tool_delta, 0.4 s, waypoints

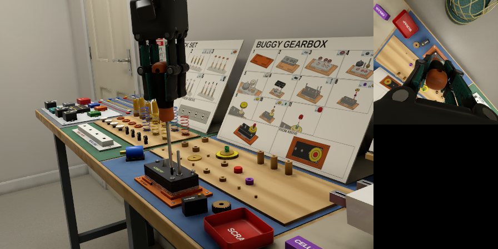R -43 89 638, 0 100 0, -88 0 48, 30. Camera 291, -1 24 97, 100 6 0

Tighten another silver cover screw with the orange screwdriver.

R499498501500500405491
